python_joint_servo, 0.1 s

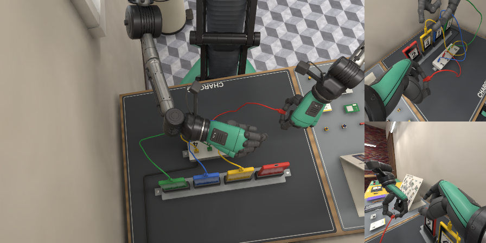R joints 39 6 -30 64 97 -61 -40, 514 101 266, -28 74 -61, 58 64 51, 13, tips 15 27 124, 15 66 125, 6 44 75, -10 40 66, -21 39 60. L joints 26 60 -42 108 72 -56 31, 414 184 168, -33 -37 -87, -94 22 26, 2, tips 17 -34 106, 18 -58 108, 6 -46 63, -10 -43 56, -22 -41 51. Torso joints 391. Base. Camera 771 2 1021, -34 -13 -93, -10 99 -10
right.servo_j([0.677, 0.097, -0.518, 1.109, 1.688, -1.069, -0.691])
right.gripper.move(0.013)
right.move_thumb(0.015, 0.027, 0.124)
right.move_index(0.015, 0.066, 0.125)
right.move_middle(0.006, 0.044, 0.075)
right.move_ring(-0.010, 0.040, 0.066)
right.move_little(-0.021, 0.039, 0.060)
left.servo_j([0.451, 1.048, -0.741, 1.886, 1.252, -0.985, 0.535])
left.gripper.move(0.002)
left.move_thumb(0.017, -0.034, 0.106)
left.move_index(0.018, -0.058, 0.108)
left.move_middle(0.006, -0.046, 0.063)
left.move_ring(-0.010, -0.043, 0.056)
left.move_little(-0.022, -0.041, 0.051)
torso.move(0.391)
base.move(0.000, 0.000, 0.000)

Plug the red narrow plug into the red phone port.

right.servo_j([0.676, 0.086, -0.522, 1.106, 1.690, -1.072, -0.678])
right.move_index(0.015, 0.066, 0.126)
right.move_middle(0.006, 0.044, 0.074)
right.move_ring(-0.010, 0.040, 0.067)
left.servo_j([0.529, 0.947, -0.712, 1.702, 1.492, -1.067, 0.287])
left.gripper.move(0.000)
left.move_thumb(0.018, -0.038, 0.105)
left.move_index(0.019, -0.054, 0.106)
left.move_middle(0.006, -0.045, 0.063)
